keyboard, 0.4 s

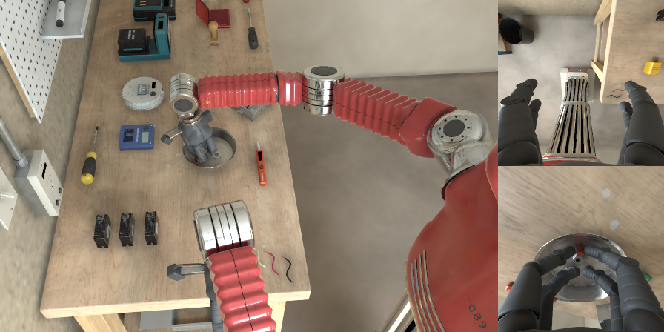R -121 1019 856, 11 99 8, -58 0 82, 14, tips 19 -15 145, 18 14 144, -18 9 143, -18 -9 143. L -29 806 340, 0 100 0, -8 0 100, 126, tips 18 74 147, 18 -74 147, -18 -74 147, -18 74 147. Camera 1055, 1 78 62, 100 -1 0

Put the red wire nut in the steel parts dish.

R> z8 thumb 0 -2 1 index 0 3 2 middle 0 9 3 ring 0 -7 3
